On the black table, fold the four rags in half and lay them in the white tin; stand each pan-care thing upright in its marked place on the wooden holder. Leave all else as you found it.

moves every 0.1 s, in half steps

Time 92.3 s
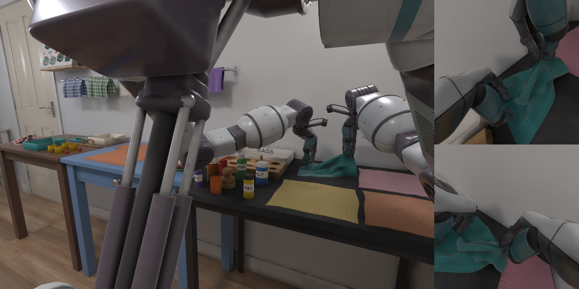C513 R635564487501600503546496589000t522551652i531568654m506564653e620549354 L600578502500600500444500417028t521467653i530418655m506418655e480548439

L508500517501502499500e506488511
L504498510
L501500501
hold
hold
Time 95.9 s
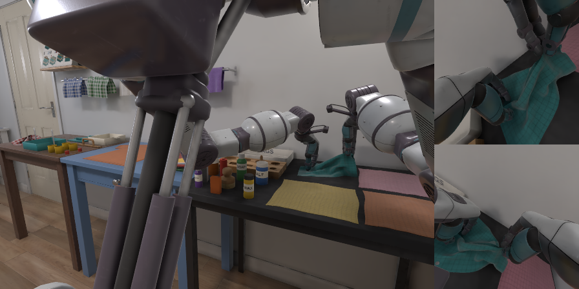C513 R635564487501600503546496589000t522551652i531568654m506564653e620549353 L603584505500600501443501418021t521465654i530424655m506424655e483547439

Lt500493500i500506500m500506500
Lt500492500i500506500m500506500
L500504503t500491499i500506500m500506500
L500504503t500495499i500506500m500506500
Li500506500m500506500
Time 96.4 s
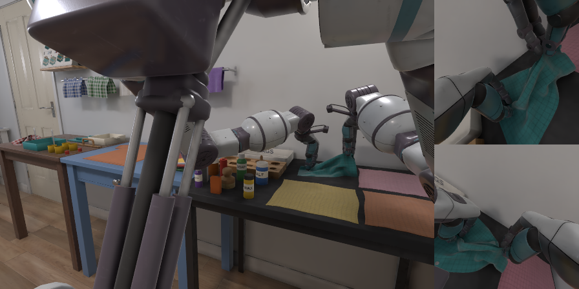C513 R635564487501600503546496589000t522551652i531568654m506564653e620549353 L603584505500600501443501418008t521460654i530432655m506432655e483547439

Li500507499m500506499
Lt501493499i500503499m500501499
Lt501488498i500504498m500501499
Lt501487497i499504498m500501499
Lt501489497
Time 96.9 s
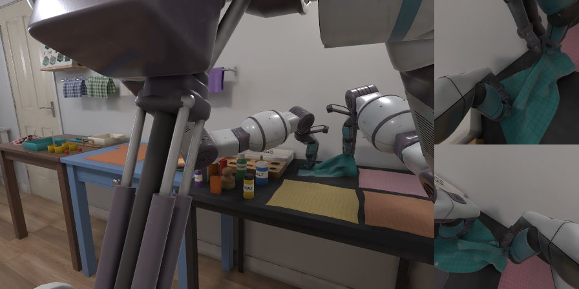C513 R635564487501600503546496589000t522551652i531568654m506564653e620549354 L603584505500600501443501418000t521455654i530437654m506437654e483547439

Li499506498m500503499
Lt501490497
Li500506498
hold
hold
L501504501t501490497
hold
L500504500
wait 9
L497498503
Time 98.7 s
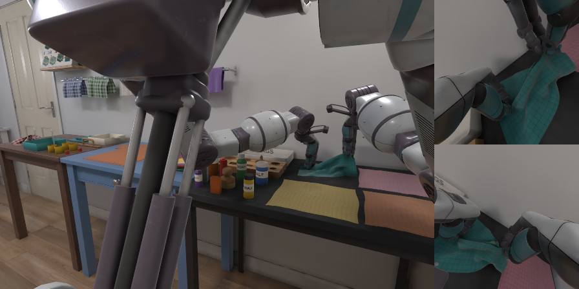C513 R635564487501600503546496589000t522551652i531568654m506564653e620549354 L603585506501600501443501418000t521454653i530437655m506438654e483547439

L494496503
L490490504
L484486504
L483476506
L482472504
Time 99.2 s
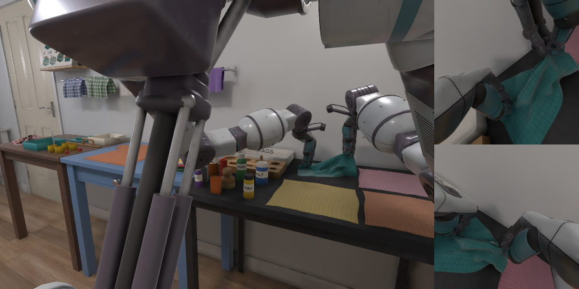C513 R635564487501600503546496589000t522551652i531568654m506564653e620549354 L600581507501600501443501418000t521452653i530437655m506439654e481547440

L484470504
L486470503501500499500
L487468504
L487468504500498500500
L490466504500498500500
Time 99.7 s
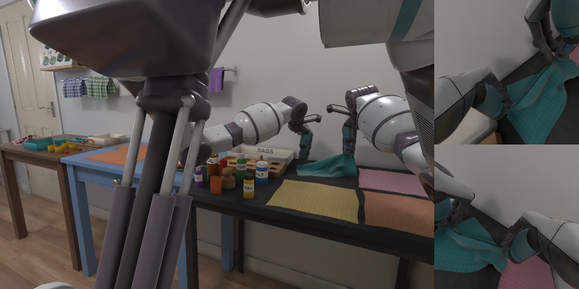C513 R635564487501600503546496589000t522551652i531568654m506564653e620549354 L597573508501600502443503418000t520450652i530438654m506439654e478546442

L492468500500498500500
L494470500500496500500i500504498m500499499
L496476499
L499482499501498499500
L500488500t501499500i500501499m500499501
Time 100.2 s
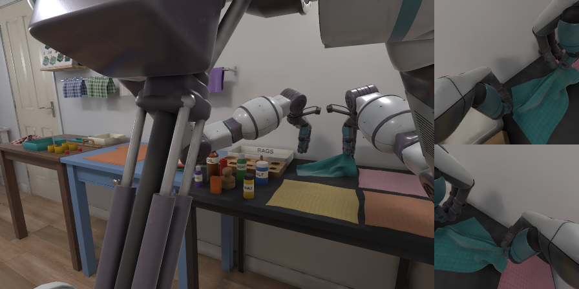C513 R635564487501600503546496589000t522551652i531568654m506564653e620549354 L595566508502600503445503416000t520450652i530437654m506438653e477545443

L500494500
Lt501500500
hold
L500500500
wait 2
R500494500 L500494500
R500488500 L500488500
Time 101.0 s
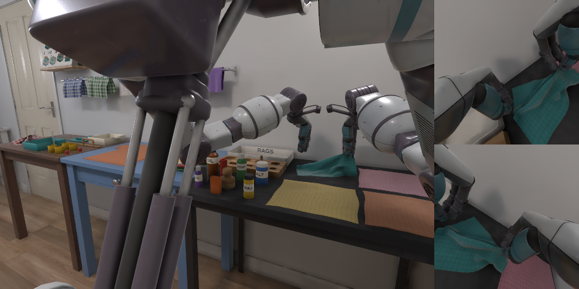C513 R635564487501600503546496589000t522551652i531568654m506564653e620549354 L595565508502600503445504416000t520451652i530436654m506437654e478545443

R500480503501500499500 L500478500
R500474503 L500474500501498499500e499488510
R500466503503500497500 L500464503504498499500e499486513
R501460501 L500460503
R501458501503500497500 L500458503501500499500
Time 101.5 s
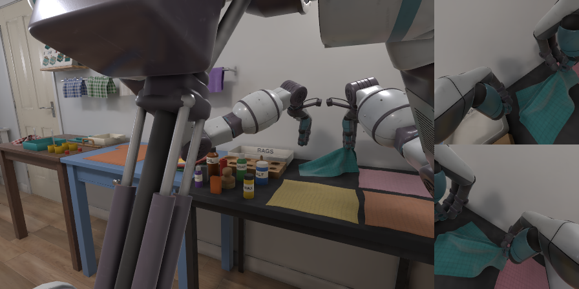C513 R635557487503600505546494589000t522551652i531568654m506564653e621547355 L595557508503600505446506416000t520451652i530436654m506437654e478542445

R503456503 L501456501503498497500
R500458503503500500500 L501456501504498499500
R500458503504498499500 L500458500
R501464504 L500462503501500499500
R501472501501500499500 L500470503503500497500
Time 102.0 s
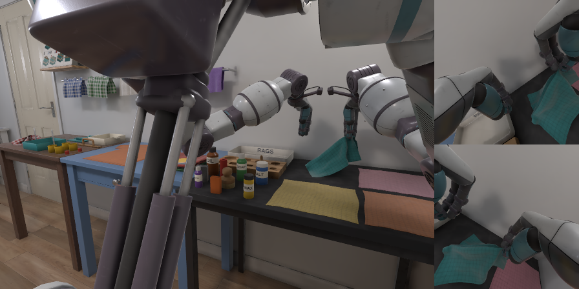C513 R635546488505600508545491589000t522551652i531568654m506564653e623544358 L595546509504600507447508416000t520451652i530436654m506437654e479539448

R501478501 L500478500e494486514
R501484501 L500484500e492482520
R500490503 Le494486514
hold
L500500500
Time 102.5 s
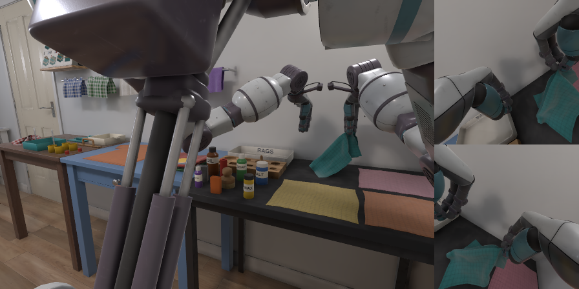C513 R636542489505600508545490589000t522551652i531568654m506564653e623542359 L596542509505599508447510416000t520451652i530436654m506437654e478536451

hold
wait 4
L500506500t501501500i500499500m500497500
L500512500t501512502i500487502m500485502
L500518500t501527502i501469503m500475502
L500524500497500500500t501529501i500468501m500473501
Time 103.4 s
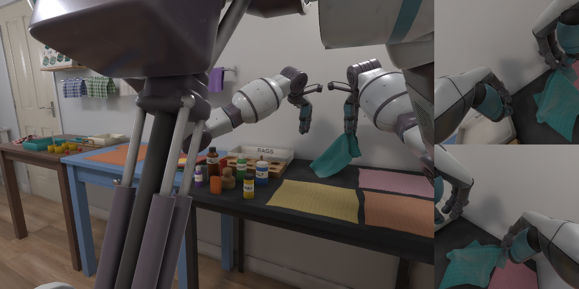C513 R636542489505600508545490589000t522551652i531568654m506564653e623542359 L596544509505600508447510416020t521463654i530422656m505423656e478537450

L500532500t500520499i499481498m500484498
L501538499496502499500i499493498m500488499
L500540497496502499500i500498499
L500538500496500499500
L500540500496500499500
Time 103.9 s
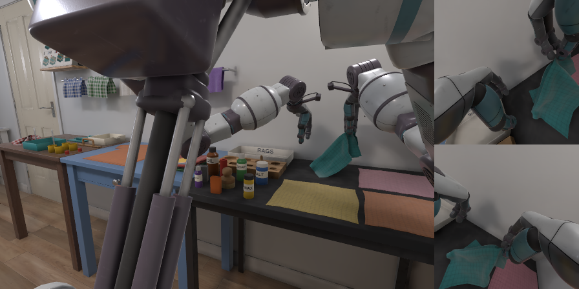C513 R636542489505600508545490589000t522551652i531568654m506564653e623542359 L596554509506600505447507416060t521482653i530402655m505402655e477541447

L501540499496502499500
L503538497496502499500
L503538497494500497500
L503540497494500497500
L503540497496500499500
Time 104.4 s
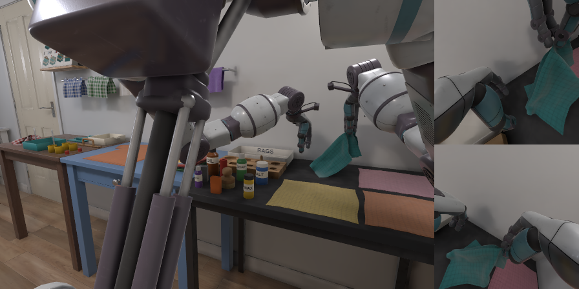C513 R636542489505600508545490589000t522551652i531568654m506564653e623542359 L596564508508600500446504416060t521482653i530402655m505402655e476544444

L506538497496500499500e497508492
L510538493494500497500e500508492
L514536492493500496500
L518534490494500494500
L520530489496500496500
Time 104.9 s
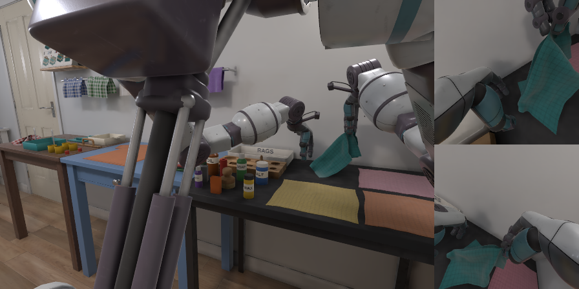C513 R636542489505600508545490589000t522551652i531568654m506564653e623542359 L599574506510599494446501416060t521482653i530402655m505402655e477547441

L524528487497500497500
L528524486
L530518484499500499500
L527512484
L524508487
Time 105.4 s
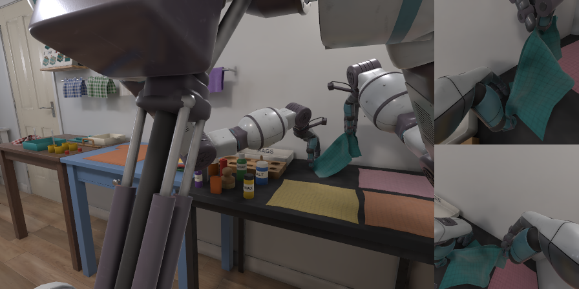C513 R636542489505600508545490589000t522551652i531568654m506564653e623542359 L606580502512599492446500416060t521482653i530402655m505402655e482548438

L518504490
L513502493
L506502497
hold
L500500500
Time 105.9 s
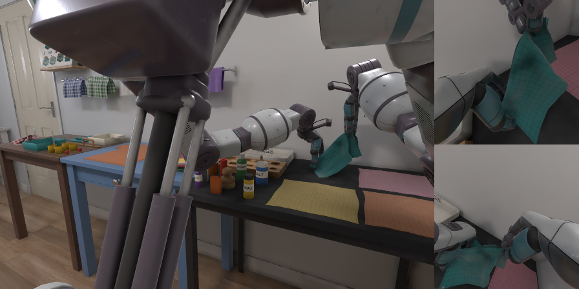C513 R636542489505600508545490589000t522551652i531568654m506564653e623542359 L609580500512599493446500416060t521482653i530402655m505402655e485548437

hold
hold
L504500499
L506500497t500497500i500502500m500502500
L506500497t500494500i500505500m500505500
Lt500494500i500505500m500505500
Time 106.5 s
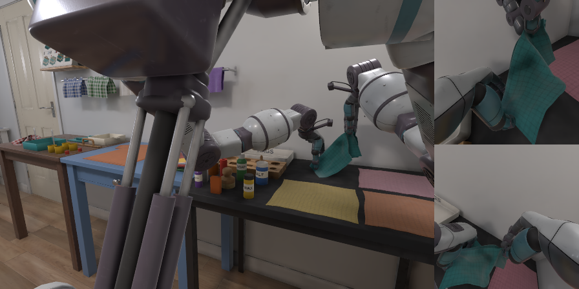C513 R636542489505600508545490589000t522551652i531568654m506564653e623542359 L610580500512599492446500416053t521479653i530405655m505405655e486548437

Lt500495500i500505500m500505500
Lt500496500i500505500m500505500
Lt500497500i500505500m500505500
Lt500497500i500505500m500505500
Lt500496500i500505500m500506500
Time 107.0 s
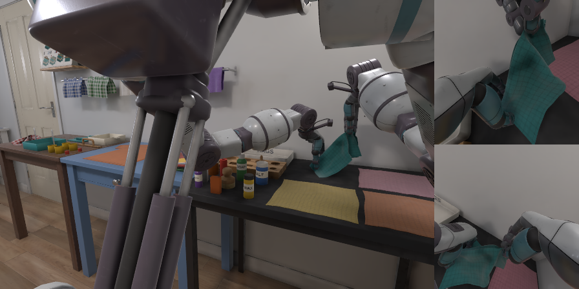C513 R636542489505600508545490589000t522551652i531568654m506564653e623542359 L610580500512599493446500416040t521473653i530413655m506413655e486548437

Lt500496500i500505500m500506500
Lt500496500i500505500m500506500
Lt500496500i500505500m500506500
Lt500496500i500505500m500506500
Lt500496500i500505500m500506500
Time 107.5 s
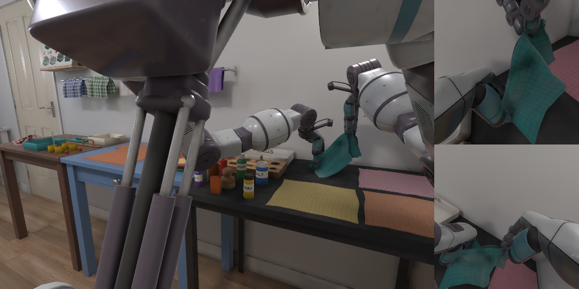C513 R636542489505600508545490589000t522551652i531568654m506564653e623542359 L610580500512599493446500416025t522467653i530421655m506422655e486548437

Lt500495500i500506500m500506500
Lt500495500i500506500m500506500
Lt500495500i500506500m500506500
Lt500495500i500506500m500506500
Lt500495500i500506500m500506500
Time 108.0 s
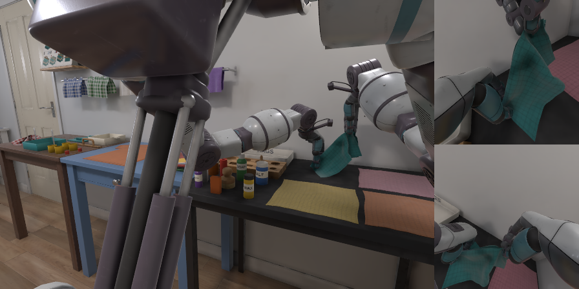C513 R636542489505600508545490589000t522551652i531568654m506564653e623542359 L610580500512599493446500416009t522460653i530430655m506432655e486548437

Lt499495500i500506500m500506500
Lt499495500i500507500m500506500
Lt500495500i500507499m500505499
Lt500495500
Lt500493500
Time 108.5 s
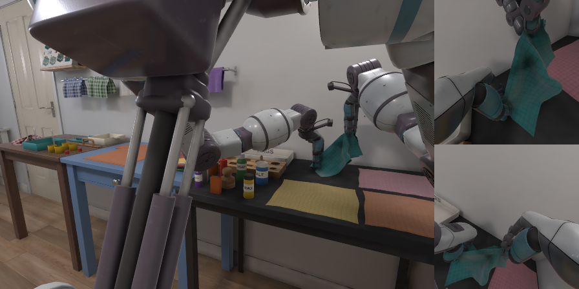C513 R636542489505600508545490589000t522551652i531568654m506564653e623542359 L610580500512599493446500416000t521456654i530436655m505438655e486548437

Lt501493498i499506498m501503499
Lt501485495i499512496m501506497
Lt502477491i499517493m501509495
Lt503474491i499517493
hold
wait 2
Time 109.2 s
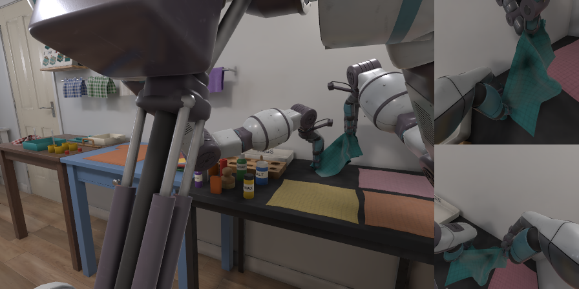C513 R636542489505600508545490589000t522551652i531568654m506564653e623542359 L610580500512599493446500416000t521455654i531437655m506439655e486548437

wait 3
L499496501
L496492501
L493488504501500501500
L492486506
L489482506501500501500
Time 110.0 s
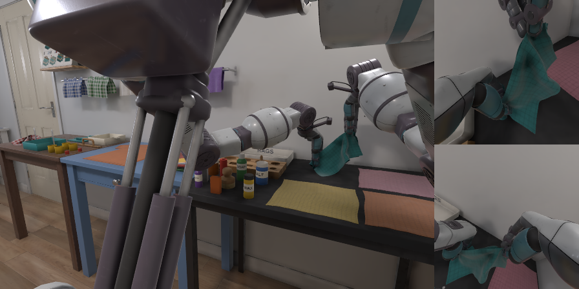C513 R636542489505600508545490589000t522551652i531568654m506564653e623542359 L609578501511599493446500416000t521455654i531437655m506439655e485547438

L487480507501500501500
L487478507503500500500
R500500500501500499500 L489476506503500500500e487492513
L487480504503500503500
L490484504
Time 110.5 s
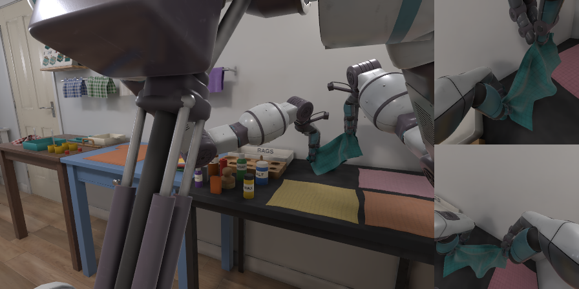C513 R636542489505599509545490589000t522551652i531568654m506564653e623543359 L606572503510599496446502416000t521455654i531437655m506439655e482546441

L493490504
L496492504
hold
hold
L500500500
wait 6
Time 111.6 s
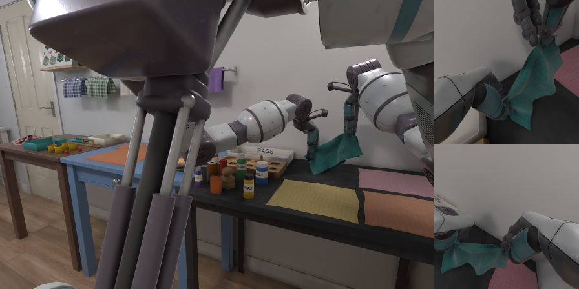C513 R636542489505599509545490589000t522551652i531568654m506564653e623543359 L605571503510599496446502416000t521455654i531437655m506439655e482545441

L496496501
L492490503501500501500
L489484506
L486478508503500500500
L482472510504500501500
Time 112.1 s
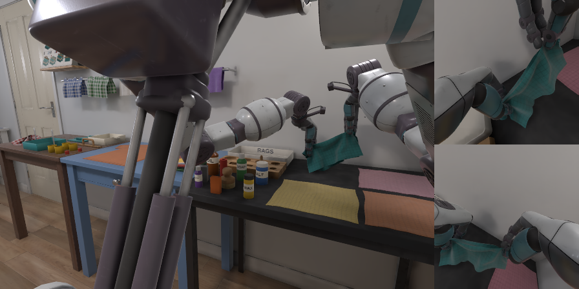C513 R636542489505599509545490589000t522551652i531568654m506564653e623543359 L602568504509600497446503416000t521455654i531437655m506439655e480545442

L479466510504498501500
L480462511504498501500
L483462511506498503500
L486460508
L489460506503500503500
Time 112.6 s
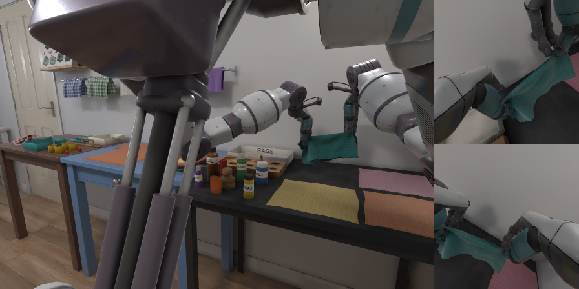C513 R636542489505599509545490589000t522551652i531568654m506564653e623543359 L597558507508600502447505415000t521455654i531437655m506439655e478542445

L489458506506500503500
L490458507506498503500
L492456506504498501500
L494458506504498501500e500480517
L496464504504498501500
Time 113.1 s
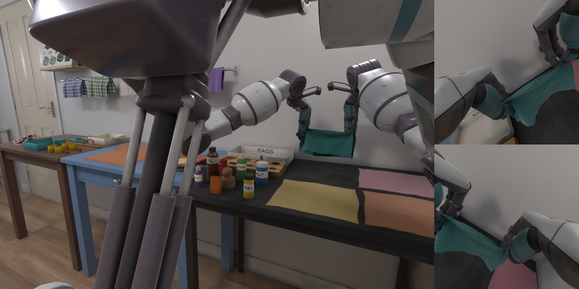C513 R636542489505599509545490589000t522551652i531568654m506564653e623543359 L595546509506600507448509415000t521455654i531437655m506439655e477539449

L497468503503498503500
L500478500503500503500
R501500499 L500484500
L500492500
hold
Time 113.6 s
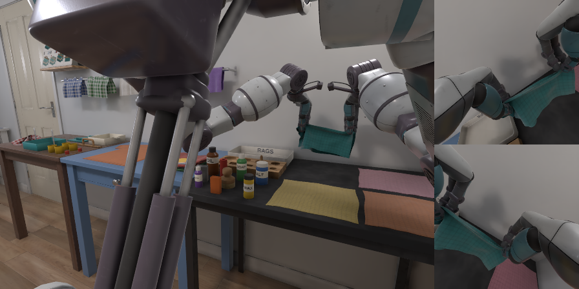C513 R636542489505599509545490589000t522551652i531568654m506564653e623543359 L595541509505600508448509415000t521455654i531437655m506439655e478536451

Lm501508496
hold
hold
hold
hold
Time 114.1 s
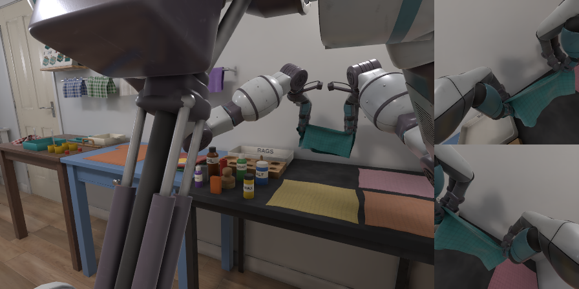C513 R636542489505599509545490589000t522551652i531568654m506564653e623543359 L595541509505600508448509415000t521455654i531437655m506439655e478536451

R493498507 L494500508501500499500
R487498516 L487500516
R477496525503500500500 L477502525503500497500
R472496534504500499500 L472502534504500496500
R465494541506500497500 L465502544506500497500
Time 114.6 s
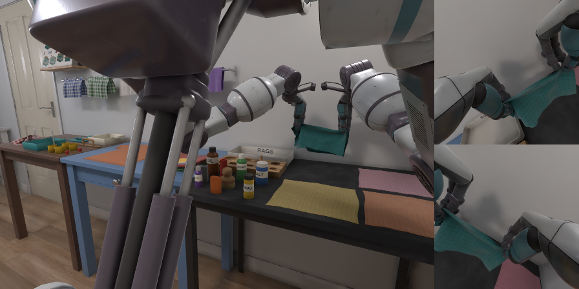C513 R631541495506599511545488588000t522551652i531568654m506564653e621542363 L590541516507599511449513415000t521455654i531437655m506439655e474536451

R459494550507500496500 L459502550506500497500
R455494551507500496500 L455504551506500494500
R455496551507500496500 L453504552506498494500
R455496551507500496500 L453502552507498496500e455498508
R453498552508500497500 L455504551507500496500e455496508
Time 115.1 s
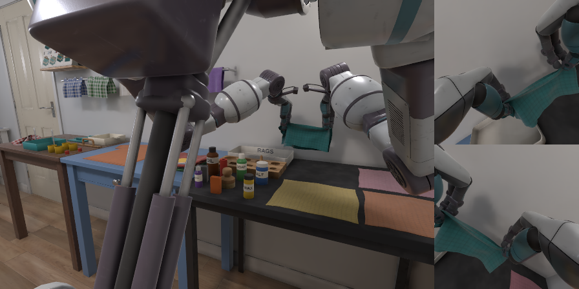C513 R619540508509598517544481588000t522551652i531568654m506564653e613542373 L578542529510598517450519416000t521455654i531437655m506439655e464536453

R455496551508500497500 L455506551507500496500e456498504
R452498551507500496500 L455504551508500494500
R452500548507500496500e482488530 L452504551508500494500
R452502548508500497500e500478525 L452506548507500496500
R453500550510500496500e506472525 L452506548507500496500
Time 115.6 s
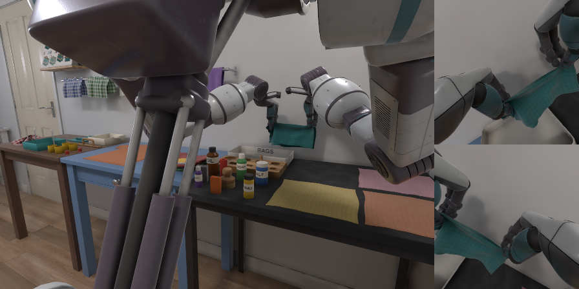C513 R607539522512597523544474586000t522551652i531568654m506564653e608539382 L566543543513596523450526417000t521455654i531437655m506439655e453536454

R452502548508500497500e506468528 L452508548507500496500
R451504547508500497500e493476530 L451510550507500496500
R452504548507500496500 L452508548507500496500
R451506547507500496500 L451510547508500494500
R449506548510500496500 L451512547508500494500
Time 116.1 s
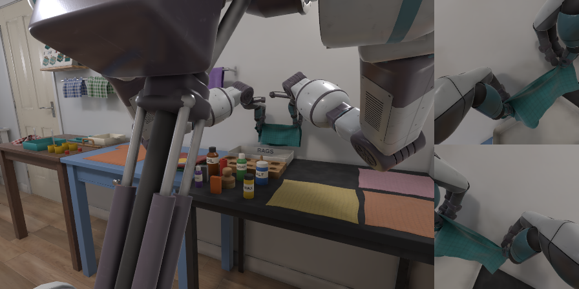C513 R595540534515595528543468584000t522551652i531568654m506564653e603534390 L555545555517594528451533419000t521455654i531437655m506438655e444536454

R451506547510500496500 L451512547507500496500
R452506545508500497500 L452510545506500494500
R458506540507500496500 L456510538507500496500
R463508531507500496500 L462510533507500496500
R473506524506500497500e484496513 L475508523
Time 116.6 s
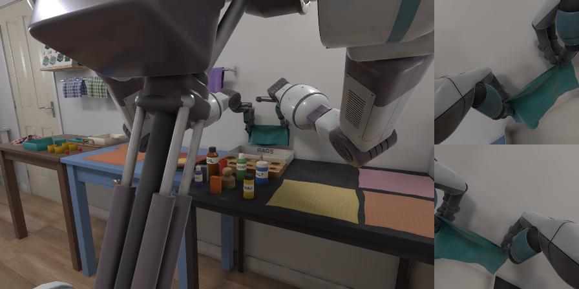C513 R583542546518592535542461582000t522551652i531568654m506564653e593533397 L542548566521592534453540421000t521455654i531437655m506439655e436535453

R482504516e490494510 L483504517503500497500
R492502508503498500500 L492500508
R497500503
hold
L500500500
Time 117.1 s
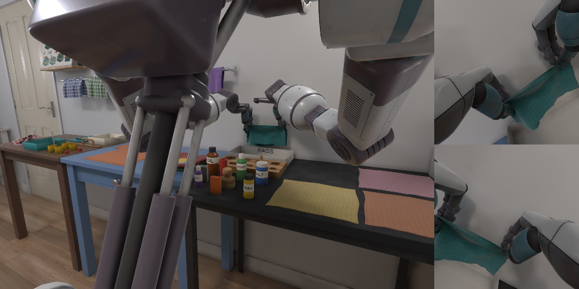C513 R581543547518591536541459582000t522551652i531568654m506564653e592532398 L541548568522591535453541422000t521455654i531437655m506439655e435535453

hold
hold
hold
hold
hold
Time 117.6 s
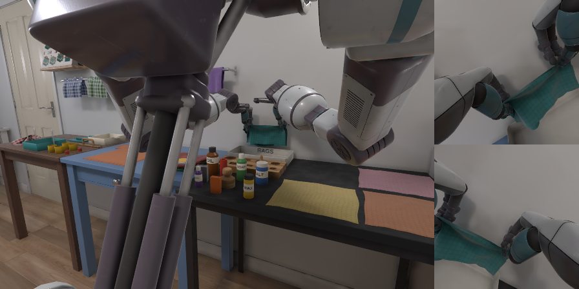C513 R581543547518591537541459582000t522551652i531568654m506564653e592532398 L541548568522591535453541422000t521455654i531437655m506439655e435535453

hold
hold
hold
hold
R501504501501502499500 L500504503
R501508504 L501508504503500500500
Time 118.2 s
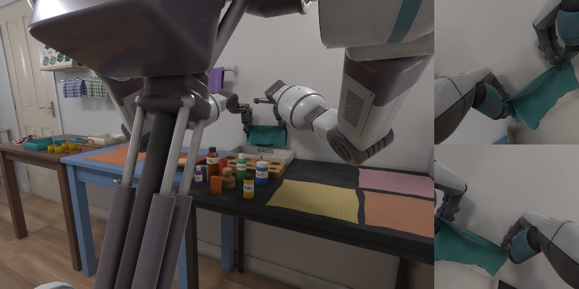C513 R581543548519591537542459581000t522551652i531568654m506564653e591532398 L541549568522591535453541422000t521455654i531437655m506439655e435535453

R500514506504500499500 L503514506506500497500
R501518507506500497500 L501518507506498497500
R501526507507500496500 L501526507506498497500
R503528508507500496500 L501530507507500496500
R501532507506500497500 L501534507507500496500e499512490
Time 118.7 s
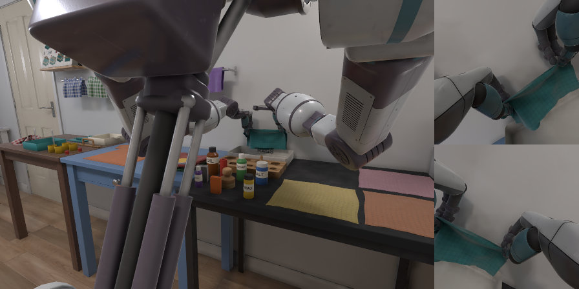C513 R582549550521589541540454579000t522551652i531568654m506564653e590535397 L541555570524588540455547424000t521455654i531437655m506439655e436539450

R500532506506500497500 L500532506e500510492
R500532503 L500532503
R500534500 L500534500501500499500
R497530497500500500500 L499530496500500500500
R494528492496500501500 L494526492497500503500
